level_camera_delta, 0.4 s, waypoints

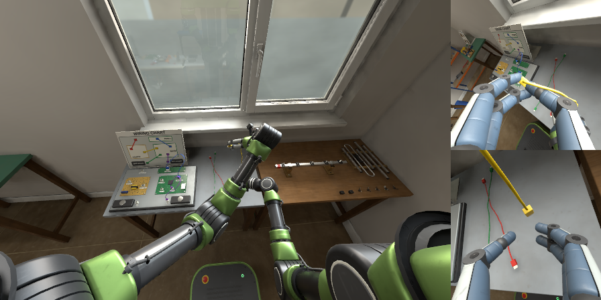R 89 814 481, -24 78 58, 96 27 4, 32, tips 0 -25 145, 12 23 147, -12 24 147. L 33 529 498, -72 59 37, 69 57 44, 0, tips 0 7 143, 12 -15 148, -12 4 141. Base. Camera 1668, 0 74 67, 100 0 0

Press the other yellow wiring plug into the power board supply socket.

R510492536471500485501t500500500i500500500m500500500 L500500500t500474484i500530485m500511493 B500500500
